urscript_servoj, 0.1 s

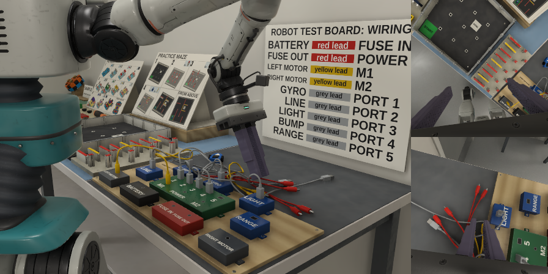R joints 40 118 -76 135 -107 77 -21, 121 -533 66, -30 -31 -90, -74 68 1, 17. L joints 121 1 -95 69 -59 97 -111, 439 -43 330, 0 0 -100, 0 -100 0, 128. Torso joints 337. Base. Camera -709 -447 364, 97 4 -25, 4 -100 0
servoj([0.6990, 2.0681, -1.3186, 2.3600, -1.8712, 1.3361, -0.3618]) # right
rq_move(222) # right
servoj([2.1201, 0.0197, -1.6531, 1.2075, -1.0319, 1.6997, -1.9393]) # left
rq_move(0) # left
set_torso([0.337])
set_base([0.000, 0.000, 0.0000])

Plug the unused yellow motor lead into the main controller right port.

servoj([0.6737, 2.0197, -1.3464, 2.3538, -1.9268, 1.3234, -0.3099]) # right
set_base([0.000, 0.000, -0.0001])
